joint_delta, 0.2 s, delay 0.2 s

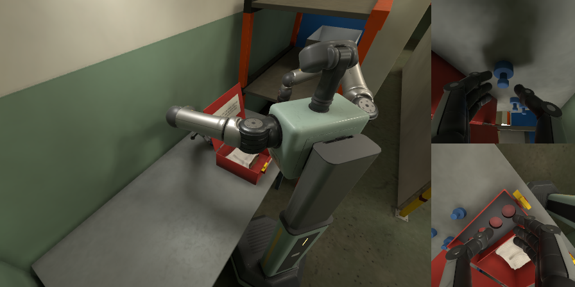R joints 111 32 -117 119 -68 7 -5, 449 -142 215, 0 0 -100, -100 0 0, 34, tips 0 -27 145, 23 25 146, 0 25 147, -23 25 146. L joints 86 49 -117 78 -36 24 -40, 606 265 80, 12 -49 -86, 97 24 0, 39, tips 0 29 145, 23 -28 146, 0 -27 147, -23 -28 146. Torso joints 815. Base. Camera -422 520 1016, 70 -20 -69, -28 -96 -1

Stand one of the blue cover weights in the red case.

Rt500500500i500500500m500500499r500501500 L497497501497502499500505t500503500i500498500m500498500r500497500 B500500500
